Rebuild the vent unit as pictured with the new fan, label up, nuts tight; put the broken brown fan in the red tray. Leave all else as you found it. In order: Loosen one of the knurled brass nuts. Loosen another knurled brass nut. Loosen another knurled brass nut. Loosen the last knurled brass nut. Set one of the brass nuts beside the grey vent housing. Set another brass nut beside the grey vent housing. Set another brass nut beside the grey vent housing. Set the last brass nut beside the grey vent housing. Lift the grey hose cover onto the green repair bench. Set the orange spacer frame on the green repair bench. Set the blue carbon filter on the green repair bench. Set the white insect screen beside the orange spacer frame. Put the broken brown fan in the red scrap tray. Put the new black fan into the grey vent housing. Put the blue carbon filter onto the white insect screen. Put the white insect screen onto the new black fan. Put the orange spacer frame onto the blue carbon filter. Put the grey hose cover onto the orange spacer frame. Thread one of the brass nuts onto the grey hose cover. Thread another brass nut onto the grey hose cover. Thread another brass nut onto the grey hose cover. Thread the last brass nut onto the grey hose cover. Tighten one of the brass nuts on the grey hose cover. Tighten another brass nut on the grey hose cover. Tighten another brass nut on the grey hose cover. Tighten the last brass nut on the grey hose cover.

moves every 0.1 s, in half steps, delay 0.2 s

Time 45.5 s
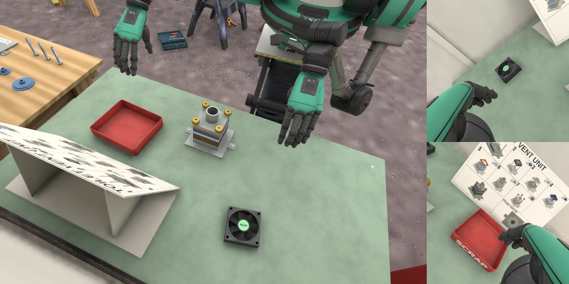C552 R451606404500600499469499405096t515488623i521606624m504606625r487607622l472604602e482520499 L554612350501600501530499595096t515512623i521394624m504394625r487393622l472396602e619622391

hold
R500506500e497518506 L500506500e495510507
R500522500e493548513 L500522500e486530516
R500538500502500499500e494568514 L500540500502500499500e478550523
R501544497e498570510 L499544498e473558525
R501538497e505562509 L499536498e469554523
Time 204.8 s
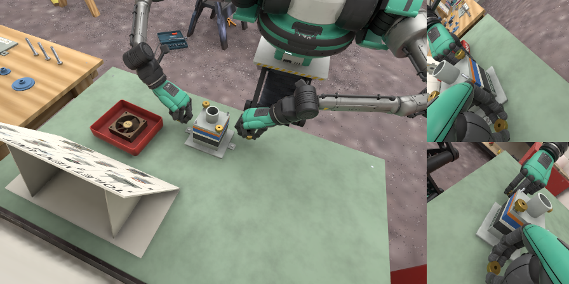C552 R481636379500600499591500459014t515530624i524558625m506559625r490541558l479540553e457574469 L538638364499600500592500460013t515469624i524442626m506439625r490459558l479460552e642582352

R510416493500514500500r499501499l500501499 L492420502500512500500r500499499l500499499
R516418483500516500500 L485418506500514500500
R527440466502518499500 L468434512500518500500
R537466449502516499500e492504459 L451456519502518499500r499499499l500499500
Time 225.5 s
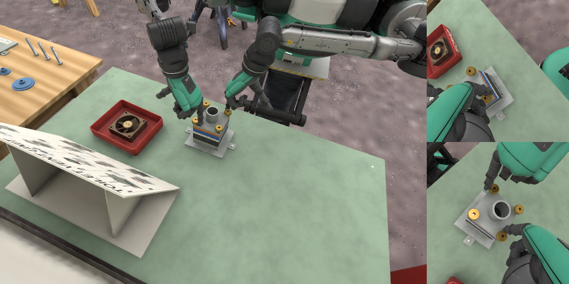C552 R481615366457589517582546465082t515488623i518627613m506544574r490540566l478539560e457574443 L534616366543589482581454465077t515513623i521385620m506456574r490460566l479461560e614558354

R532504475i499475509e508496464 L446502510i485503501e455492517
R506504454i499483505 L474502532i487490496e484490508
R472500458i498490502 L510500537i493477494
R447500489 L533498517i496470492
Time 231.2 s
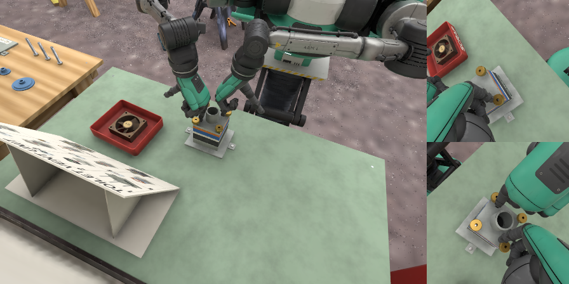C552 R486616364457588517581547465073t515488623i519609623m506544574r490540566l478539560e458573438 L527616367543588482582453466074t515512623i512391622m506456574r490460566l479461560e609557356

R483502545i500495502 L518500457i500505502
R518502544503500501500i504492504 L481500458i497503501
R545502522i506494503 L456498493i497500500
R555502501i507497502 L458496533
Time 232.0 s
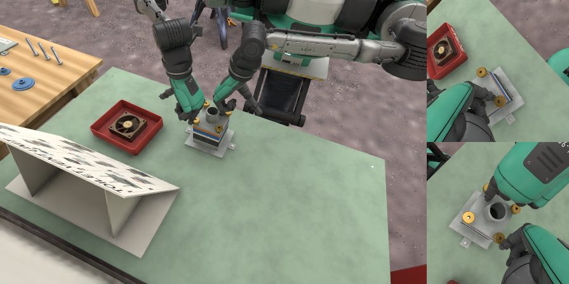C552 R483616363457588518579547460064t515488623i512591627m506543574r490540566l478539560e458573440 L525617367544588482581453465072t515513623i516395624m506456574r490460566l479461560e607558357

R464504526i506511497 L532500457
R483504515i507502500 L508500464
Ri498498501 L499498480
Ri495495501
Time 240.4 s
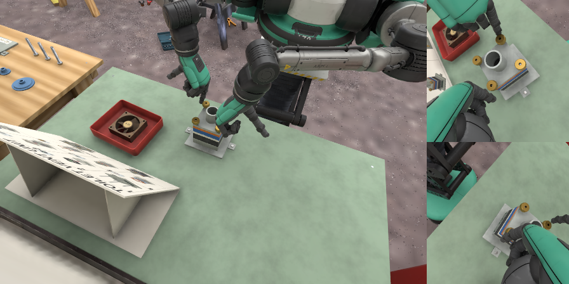C552 R489615386456588518581547464071t515488623i515604624m506544574r490540566l478539560e456572457 L523616345543588482582453466070t515513623i515399625m506456574r490460566l479461560e601561359

R478498457i497505498 L520500544i504488497
R454498490 L544500516i506492498
R454500528i497496501 L551502481i506500501
R485500546i500494502 L522500459i502505503
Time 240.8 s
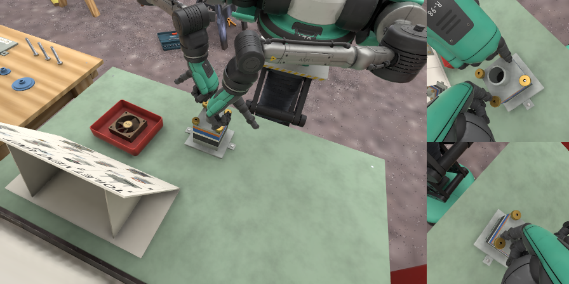C552 R490615378457588518581547465074t515488623i515610622m506544574r490540566l478539560e456572452 L522615352543589482582454466075t515512623i514389621m506456574r490460566l479461560e605562357

R523500540i503494503 L484500456i497508503
R544500507i504500501 L458502484i492507502
R542502472 L453502509i486503501
R509504452i501502500 L477502521i484496498e491488505
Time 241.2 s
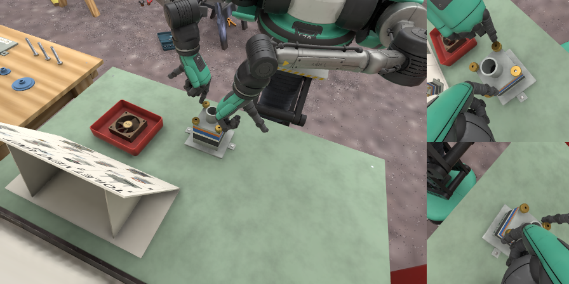C552 R490615387456588517581547464071t515488623i514604624m506544574r490540566l478539560e456572457 L524615348543588482580453463071t515513623i530396625m506456574r490460566l479461560e602563359

R473504456 L507500523i484487495
R451502492i499500500 L533500499i486487495
R450500526 L542500472i491492496
R483500545i501495502 L516500456
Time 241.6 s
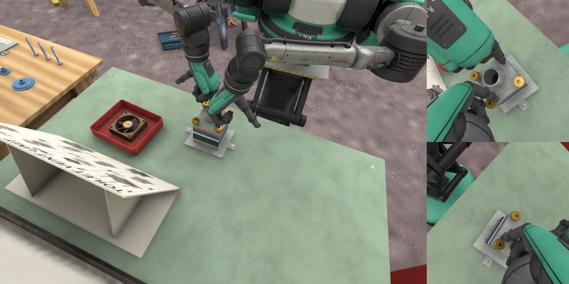C552 R492615379457588518581547464073t515488623i517608623m506544574r490540566l478539560e456573450 L522616352543588482581453464070t515512623i517399625m506456574r490460566l479461560e602562358

R522502543 L483500455i491506501
R542502508i502500500 L459500476i490510503
R541502470i501501500 L453502500i485509502
R509504452i500501500e502500456 L480502513i483507500
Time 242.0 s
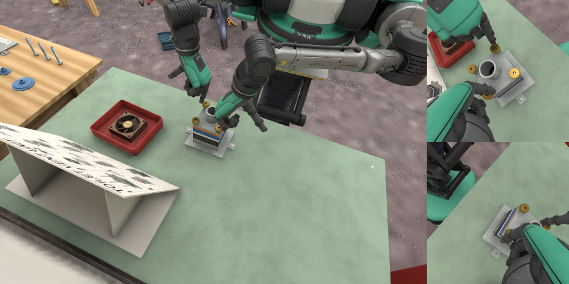C552 R489615387457588517581547464071t515488623i515604624m506544574r490540566l478539560e456572458 L525615349543589482580454462076t515513623i524387621m506456574r490460566l479461560e604563357

R474502457 L521502523i490510501
R456498493i497498501 L547498507i499504501e549488477
R456498532i498496501 L551500481i500508503
R486498548 L523500461i502515506
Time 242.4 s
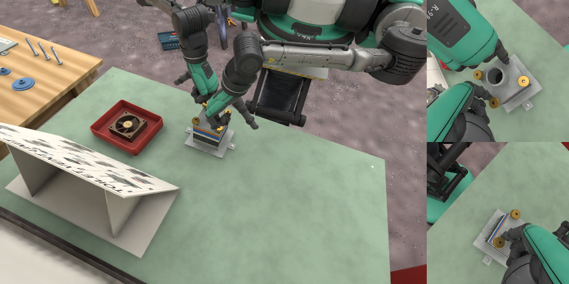C552 R490615378457588518581547464072t515488623i515607623m506544574r490540566l478539560e456572452 L522616352542589482582454465076t515513623i510387620m506456574r490460566l479461560e604562357

R525498539 L490500455i502525511
R547500503i501503499 L470502477i500530512
R545500470i501505499 L468504512i502528510
R514500457 L491502539
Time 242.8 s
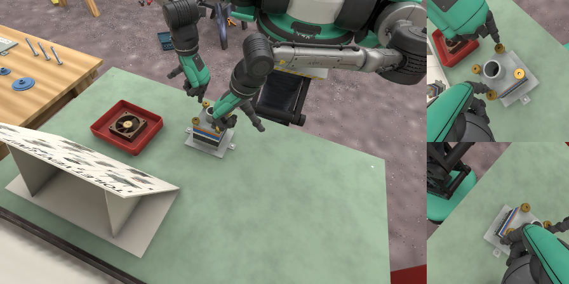C552 R489615387457588517581547464069t515488623i514601625m506544574r490540566l478539560e456572457 L522615346542589482582454465075t515513623i511388620m506456574r490460566l479461560e601563359

R478498457i497512496 L522500543i504504501
R453498488i494504498 L544502524e544490480
R455498530i496499500 L550502506i506503502
R489494553i499498501 L521498485i505500501
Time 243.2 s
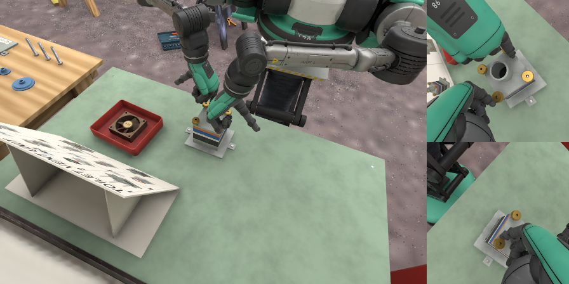C552 R490616377457588518581547465073t515488623i516608623m506544574r490540566l478539560e456573451 L522616348542589482584454470067t515512623i511405625m506456574r490460566l479461560e605561357

R526498545i502497501 L481496472i501491499
R547502507i505500501 L455502492i499488497
R543502471 L456504520i499489497
R513500455 L485502541i500488496
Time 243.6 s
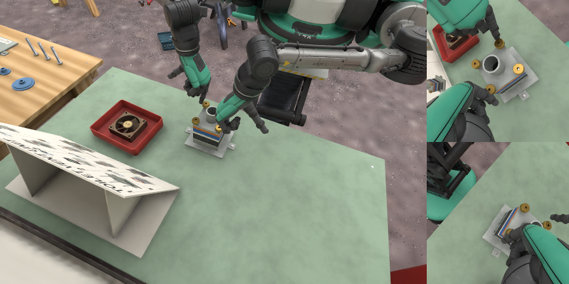C552 R489615387457588518581547464071t515488623i514605624m506544574r490540566l478539560e456572457 L524615346543588482582453466068t515512623i516403626m506456574r490460566l479461560e602562359

R477498460i497505498e501496475 L519500546i502485495
R453496493i497500500 L543500523i506489497e547494478
R454496528i497497501 L552502487i507499501
R487498545i500494503 L525500460i504505503
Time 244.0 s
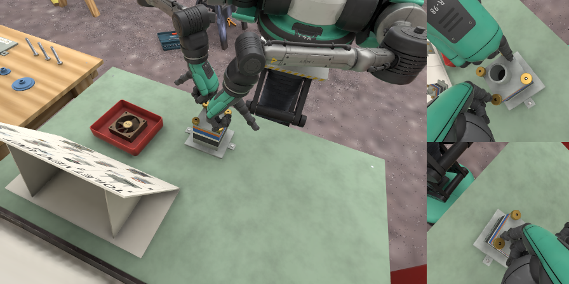C552 R490616378457588518581547465074t515488623i516610622m506544574r490540566l478539560e456572452 L522616352542589482582454466075t515512623i512388621m506456574r490460566l479461560e605562357

R526502541i502495502 L489502456i500511505
R543500505i502499501 L460502480i492511504
R541502470i501501500 L454502506i486509503
R509504452 L481502524i483504501
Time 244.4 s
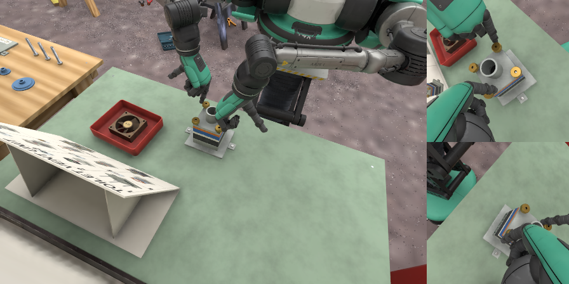C552 R490615387456588517581547464071t515488623i514604624m506544574r490540566l478539560e456571457 L524616348543589482581454463074t515513623i531391623m506456574r490460566l479461560e602563359

R474502457i499502499 L516500523i485504500e531486486
R452500491 L544500502
R453498527i498496501 L550500474i496506501
R485500546i501496502 L524500454
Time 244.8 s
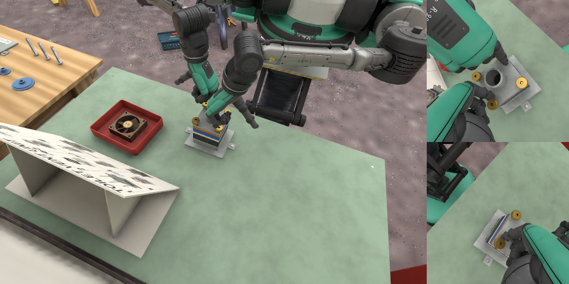C552 R492616379457589518581546465073t515488623i516609622m506544574r490540566l478539560e456572450 L521616352543589482581454464073t515513623i514393623m506456574r490460566l479461560e602562358

R523502540 L482498453i493505501
R541502506i501503499 L457502491i501495499
R541500474 L454502524i504493498
R514498457i499508498 L487500540
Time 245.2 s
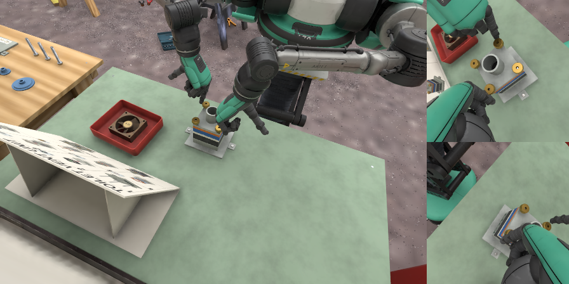C552 R489615386457588518581547464069t515488623i514601625m506544574r490540566l478539560e456572459 L525616346543589482582454465068t515513623i511402625m506456574r490460566l479461560e604563357

R478496457i497510497 L524498542i505493498e531488486
R449498488i496503499 L548500511i506497500
R440500524i495496501 L555500476
R458500528i499492503 L538502460
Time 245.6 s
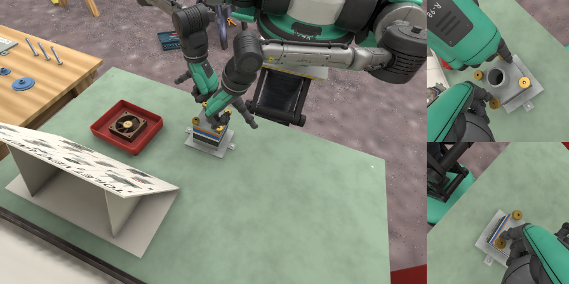C552 R490615379457589518581546465075t515488623i517613621m506544574r490540566l478539560e456572452 L522616352542589482582454466074t515512623i515391622m506456574r490460566l479461560e605562357

R482502514i501494503 L516500460i499504501
Ri501499501 L503500476i498502501
Ri501501500 Li498501500
Ri501501500
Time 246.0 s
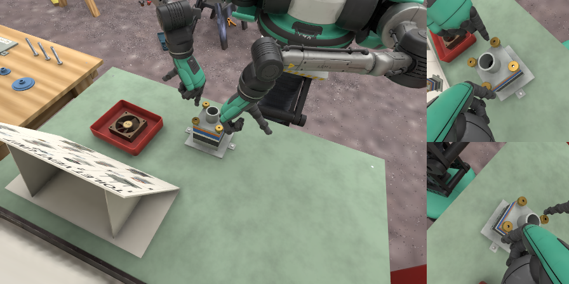C552 R483616383457588518581547464071t515488623i514604624m506544574r490540566l478539560e456572458 L528616345543589482582454466072t515513623i518394624m506456574r490460566l479461560e608563356

R501498502i501501500 Li499500500
hold
hold
hold
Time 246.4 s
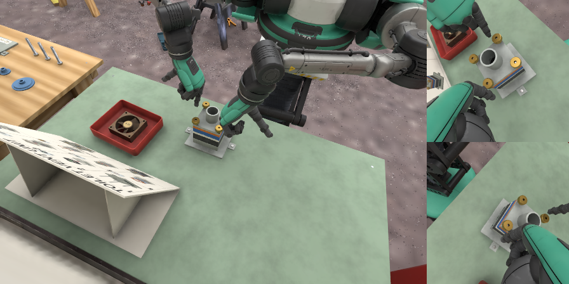C552 R483616383457588518581547464071t515488623i515605624m506544574r490540566l478539560e456572458 L529616345543588482582453466072t515513623i516394624m506456574r490460566l479461560e608563356

R523498518 L483498498
R546498528 L463496499
R553498506 L453498518
R548500475 L455500535
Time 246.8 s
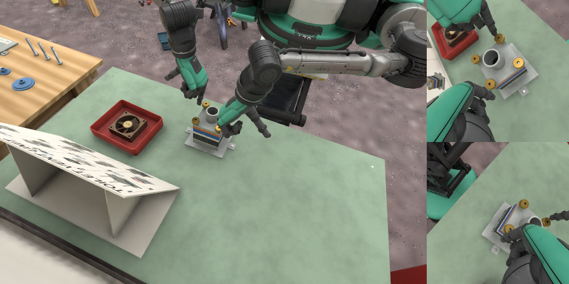C552 R488615386456588518581547464071t515488623i515604624m506544574r490540566l478539560e456572459 L525616344543588482582453466072t515513623i515394624m506456574r490460566l479461560e604563357

R516500458i499505498 L484500544e491492505
R478498457i497507497 L524500542i503494498e530490484
R453498488i497502499 L548500507i503499500e551494476
R453500522i496495502 L548500475i502502501e548500480
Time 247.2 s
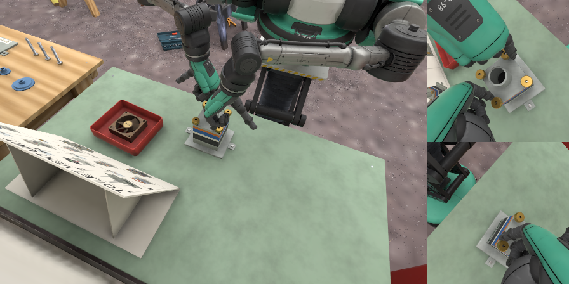C552 R492615380457588518581547465075t515488623i518612621m506544574r490540566l478539560e456573451 L521616352543588482582453466074t515513623i515391622m506456574r490460566l479461560e602562358

R482500543i498491504 L516500458i500507503e509502495
R518502544i503487506 L481500458i497510504
R547502521i506490505 L456500484i492508502
R549498481i505501500 L454500519i489498499
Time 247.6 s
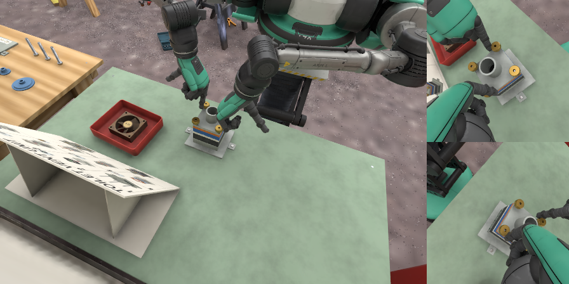C552 R486615383456588517579547461071t515488623i510605623m506544574r490540566l478539560e456572457 L526616347543589482581454463073t515513623i528393624m506456574r490460566l479461560e607562356

R516498458i503508498 L483500540i495490497
R480498456i499515496e501498472 L516498544i496480495
R455500483i495518495 L535498525i500476493
R449500510i488517494 L536498491i501473492
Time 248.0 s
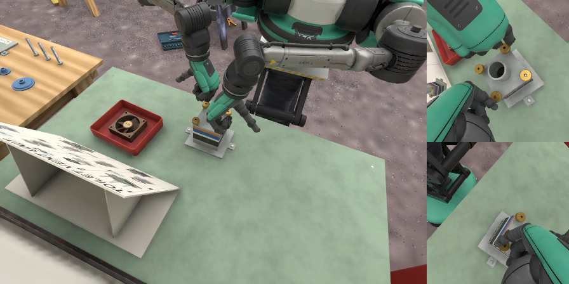C552 R493615382457588519581547466065t515488623i526592628m506544574r490540566l478539560e456573452 L522616349544588481582452468063t515512623i512413628m506456574r490460566l479461560e600563359

R476504524i485509496 L505502461i502478491e510498497
R512504523i486502498 L474502457i502486493
R536502500i489500499 L452502489
R543500474i491501498 L451500527
